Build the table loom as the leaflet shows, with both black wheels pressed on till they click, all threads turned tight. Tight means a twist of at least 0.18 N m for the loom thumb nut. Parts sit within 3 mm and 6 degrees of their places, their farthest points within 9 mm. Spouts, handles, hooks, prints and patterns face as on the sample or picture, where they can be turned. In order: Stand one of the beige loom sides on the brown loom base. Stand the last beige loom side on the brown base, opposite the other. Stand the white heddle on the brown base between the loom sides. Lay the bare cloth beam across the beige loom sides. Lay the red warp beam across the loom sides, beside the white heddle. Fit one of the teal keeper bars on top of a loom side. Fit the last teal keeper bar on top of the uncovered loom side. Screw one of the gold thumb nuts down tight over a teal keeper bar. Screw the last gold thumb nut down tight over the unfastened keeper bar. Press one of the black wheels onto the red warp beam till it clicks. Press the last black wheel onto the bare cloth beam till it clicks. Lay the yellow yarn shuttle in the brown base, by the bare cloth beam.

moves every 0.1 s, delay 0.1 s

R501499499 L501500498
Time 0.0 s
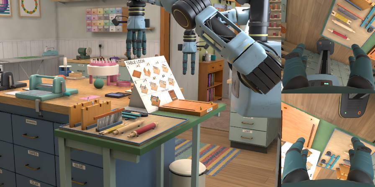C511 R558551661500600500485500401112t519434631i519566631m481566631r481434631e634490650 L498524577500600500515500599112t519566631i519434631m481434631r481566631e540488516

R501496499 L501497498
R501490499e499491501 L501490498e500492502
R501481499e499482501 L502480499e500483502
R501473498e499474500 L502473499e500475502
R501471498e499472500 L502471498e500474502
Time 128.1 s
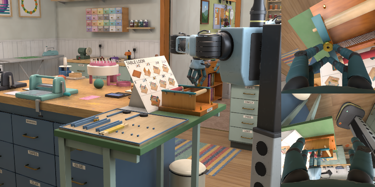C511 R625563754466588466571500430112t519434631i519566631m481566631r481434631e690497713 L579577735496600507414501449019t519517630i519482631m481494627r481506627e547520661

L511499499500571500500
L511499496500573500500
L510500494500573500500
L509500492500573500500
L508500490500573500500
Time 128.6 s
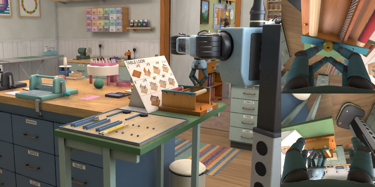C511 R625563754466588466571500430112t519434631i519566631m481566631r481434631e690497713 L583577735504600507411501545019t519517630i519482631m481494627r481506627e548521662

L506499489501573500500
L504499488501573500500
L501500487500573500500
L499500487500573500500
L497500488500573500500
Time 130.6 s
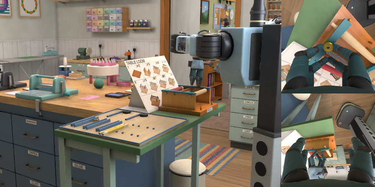C511 R625563754466588466571500430112t519434631i519566631m481566631r481434631e690497713 L577578732492600501490500400019t519517630i519482631m481494627r481506627e547519662

L500500500500516500500t500502500i500498500m500498500r500502500
Lt500504500i500496500m500496500r500504500
Lt500508500i500493500m500488502r500512502
Li500493500m500486503r500514503
L500499498t500503500i500496500m500487503r500513503
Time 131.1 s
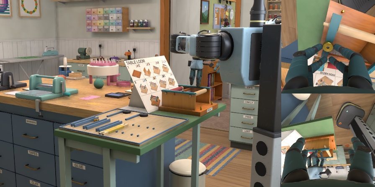C511 R625563754466588466571500430112t519434631i519566631m481566631r481434631e690497713 L577578733493600503470500405031t519524631i519477631m481487628r481513628e547520662

Lm500491502r500509502
Lr500506501
hold
L499498497500493500500m500498500
L499497495500479500500
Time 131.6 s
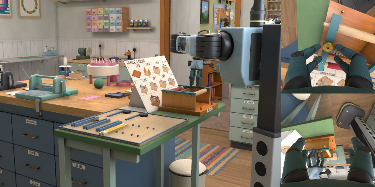C511 R625563754466588466571500430112t519434631i519566631m481566631r481434631e690497713 L577578732493600502470500405035t519525631i519474631m481476631r481524631e548519662

L499496492500461500500
L500496490500445501500
L501496489500435501500
L504497489500430500500
L506498489500428500500
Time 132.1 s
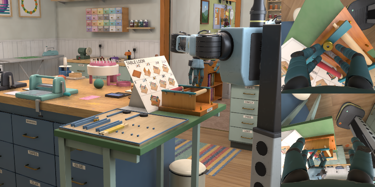C511 R625563754466588466571500430112t519434631i519566631m481566631r481434631e690497713 L577576730492600497536500407035t519525631i519474631m481475631r481525631e548519662

L507499490500427500500
L508500492500427500500
L510500494500427500500
L510499497500427500500
L511499499500427500500
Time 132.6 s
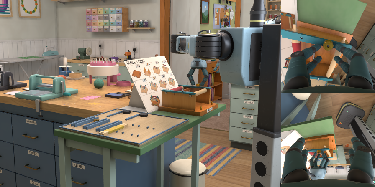C511 R625563754466588466571500430112t519434631i519566631m481566631r481434631e690497713 L581576727499600492599500487035t519525631i519474631m481475631r481525631e548520662

L510499501500427500500
L509499503500427500500
L507499505500427500500
L506499507500427500500
L504499508500427500500
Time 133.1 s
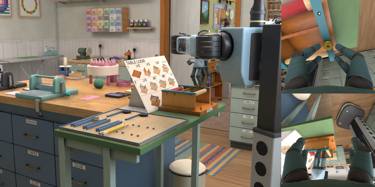C511 R625563754466588466571500430112t519434631i519566631m481566631r481434631e690497713 L585576728506600494567500574035t519525631i519474631m481475631r481525631e548520662

L502499509500427500500
L499499509500427499500
L497499508501427500500
L495499508501427500500
L493499507500427500500
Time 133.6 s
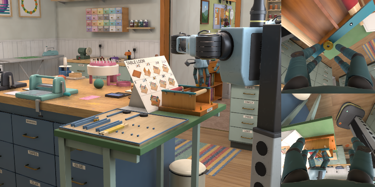C511 R625563754466588466571500430112t519434631i519566631m481566631r481434631e690497713 L585576733508600503466500594035t519525631i519474631m481475631r481525631e548520662

Re498502501 L491499505500427499500e501502500
L490500503500427500500
L489500501500427500500
L489501498500427500500
L490502496501431500500
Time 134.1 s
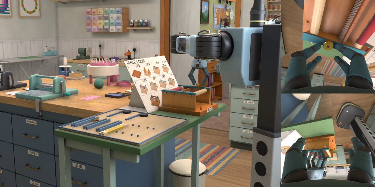C511 R625563754466588466571500430112t519434631i519566631m481566631r481434631e690497713 L582576736501600508401500515035t519525631i519474631m481475631r481525631e548520662

L491502495501436500500
L493502495501450500500t500489500i500513499m500511500r500489500
L495501496500467500500
L497501496500483500500t500489500i500513500m500511500r500488500
Lt500498499i500503499m500502499r500498499
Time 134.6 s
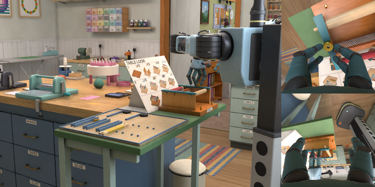C511 R625563754466588466571500430112t519434631i519566631m481566631r481434631e690497713 L578577735494600507424500435022t519519632i519481632m481483631r481517631e547520662

Lt500493496i500512495m500508496r500492496
Lt500488494i500521490m500515492r500486492
Lt500486494i500523489m500516492r500484492
Lt500485494i500524489m500513494r500487494
L500499498500502500500i500523490m500509496r500491496
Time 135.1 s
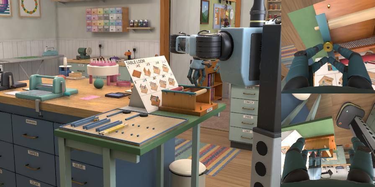C511 R625563754466588466571500430112t519434631i519566631m481566631r481434631e690497713 L578577735494600507427500432019t519518630i519482631m481494626r481506626e547520661

L501499500500514500500
L503499501500530500500t500485495
L506499502500548500500
L508499501500561500500
L510499500500569500500
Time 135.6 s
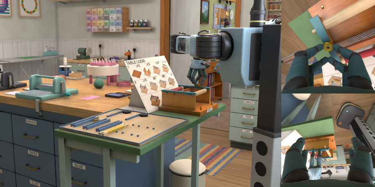C511 R625563754466588466571500430112t519434631i519566631m481566631r481434631e690497713 L579577735496600508410500456019t519517630i519482631m481494626r481506626e547520662

L511500498500572500500
L511500495500573500500
L510499493500573500500
L509499491500574500500
L507500489500574500500
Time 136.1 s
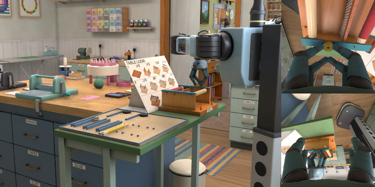C511 R625563754466588466571500430112t519434631i519566631m481566631r481434631e690497713 L584577735505600506423500563019t519517630i519482631m481494626r481506626e548521662

L505499488500573499500
L503499487500573499500
L500499487500573499500
L498500487500573500500
L496500488500573500500
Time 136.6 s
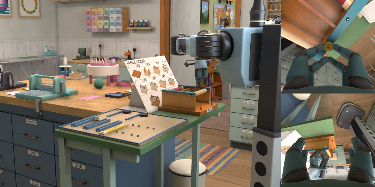C511 R625563754466588466571500430112t519434631i519566631m481566631r481434631e690497713 L586577730509600498519500598019t519517630i519482631m481494626r481506626e548522662

L494499489500573500500
L492499491500574500500
L490500493500574500500
L489500494500573500500
L489500497500573500500
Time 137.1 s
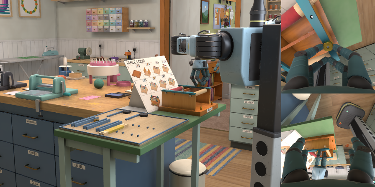C511 R625563754466588466571500430112t519434631i519566631m481566631r481434631e690497713 L583577727503600492592501539019t519517630i519482631m481494626r481506626e548521662

L489499499500573500500
L489499502500574500500
L490499504500574500500
L492500506500573500500
L493500507500573500500
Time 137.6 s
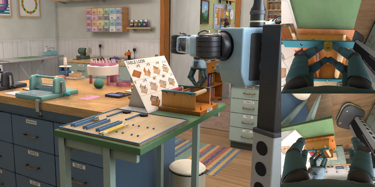C511 R625563754466588466571500430112t519434631i519566631m481566631r481434631e690497713 L578577728494600494578500438019t519517630i519482631m481494626r481506626e548520662

L495500508500572500500
L497499508500567500500
L499499507500559500500t500489496i500518493m500507497r500493497
L500499504500541500500t500496499i500506498m500502499r500498499
L500499502500524501500t500501500i500499500m500499500r500501500
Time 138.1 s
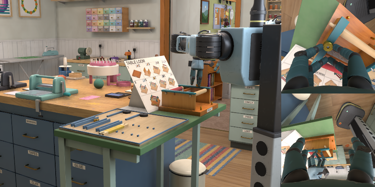C511 R625563754466588466571500430112t519434631i519566631m481566631r481434631e690497713 L577577732492600501489500401019t519517630i519482631m481494626r481506626e548519662

Lt500503500i500497500m500497500r500503500
Lt500505500i500495500m500495500r500505500
L500500498t500508500i500493500m500488503r500513503
Lt500505500i500496500m500486503r500514503
Lm500488503r500512503
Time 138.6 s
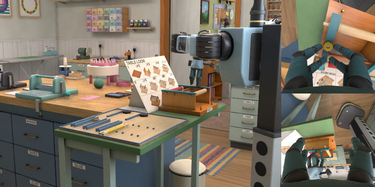C511 R625563754466588466571500430112t519434631i519566631m481566631r481434631e690497713 L577577733491600503468500405030t519523631i519477631m481488627r481512627e548519662

Lm500492502r500508502
L499499497501492499500
L499497495501479499500m500497501r500503501
L499496492500461499500
L500496490500445500500
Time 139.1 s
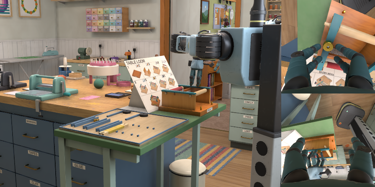C511 R625563754466588466571500430112t519434631i519566631m481566631r481434631e690497713 L577577732492600503477501403034t519525631i519475631m481476631r481524631e548519662

L501497488500435500500
L504498488500430500500
L506498489500428500500
L507499490500427500500
L508500492500427500500
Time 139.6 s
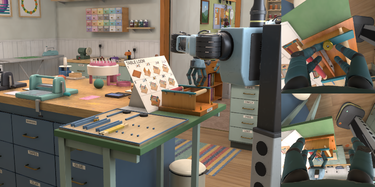C511 R625563754466588466571500430112t519434631i519566631m481566631r481434631e690497713 L578576728493600495563500422034t519525631i519475631m481475631r481525631e548519662

L509500494500427500500
L510499497500427500500
L511499499500427500500
L510499501501427500500
L509500503501427500500
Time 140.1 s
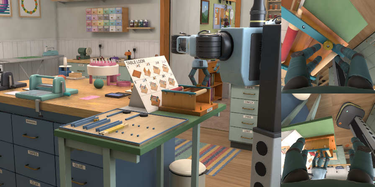C511 R625563754466588466571500430112t519434631i519566631m481566631r481434631e690497713 L582576727501600492598500518034t519525631i519475631m481475631r481525631e548520662

L507500505500427500500
L506500506500427500500
L505499508500427500500
L502499509500427500500
L500499509500426500500
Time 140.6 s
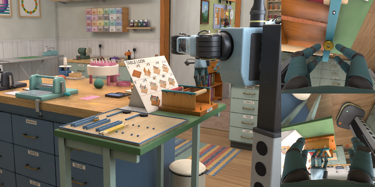C511 R625563754466588466571500430112t519434631i519566631m481566631r481434631e690497713 L586576730507600497531501595034t519525631i519475631m481475631r481525631e548521662

L497499509500426500500
L495499508501427500500
L492499507501427500500
L491499505501427500500
L490499503500427500500
